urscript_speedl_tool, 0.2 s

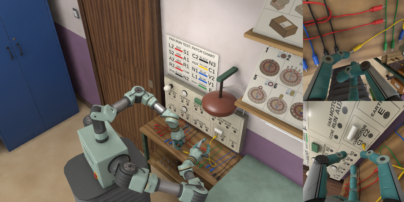R 236 1421 1302, 58 -3 81, 1 100 3, 40, tips 0 -28 146, 24 14 147, -25 14 146. L 95 1496 1350, 24 97 -10, 87 -26 -41, 28, tips 0 -29 102, 16 -10 147, -17 -9 146. Base. Camera 1551, -4 63 78, 100 7 0

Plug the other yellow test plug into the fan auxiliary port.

speedl(in_tool([-0.030, -0.117, -0.134, 0.13, -0.89, 0.05]), a=5) # right
rq_move(184) # right
set_thumb([0.000, 0.000, 0.000]) # right
set_index([0.000, 0.000, 0.000]) # right
set_middle([0.000, 0.000, 0.000]) # right
speedl(in_tool([-0.002, 0.002, 0.000, 0.00, 0.00, 0.00]), a=5) # left
rq_move(204) # left
set_thumb([0.000, 0.000, 0.000]) # left
set_index([0.000, 0.000, 0.000]) # left
set_middle([0.000, 0.000, 0.000]) # left
set_base([0.000, 0.000, 0.00])
